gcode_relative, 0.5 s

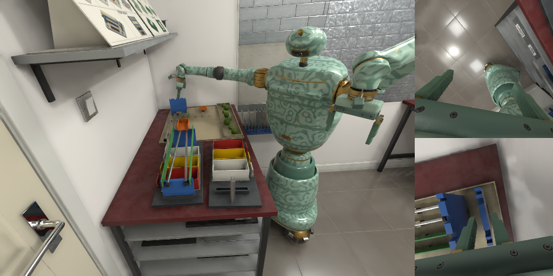R 360 -828 120, 21 -16 -96, -59 -81 0, 28. L 384 331 250, 1 0 -100, 0 -100 0, 110. Base. Camera 1091 498 592, -52 -70 -50, -78 62 -6

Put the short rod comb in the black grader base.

T1 G91 G1 X-0.6 Y0.2 Z-26.0
